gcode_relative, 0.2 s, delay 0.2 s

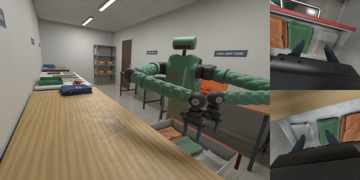R 741 204 862, 0 0 -100, -47 -88 0, 68. L 595 293 857, 0 0 -100, 47 88 0, 68. Base. Camera 1466 208 1264, -86 -45 -24, -48 88 6

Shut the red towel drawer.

T1 G91 G1 X0.1 Y0.4 Z0.2 A0.0 B0.0 C0.0 S69.9
T2 G91 G1 X0.2 Y0.8 Z0.6 A0.0 B0.0 C0.0 S70.5
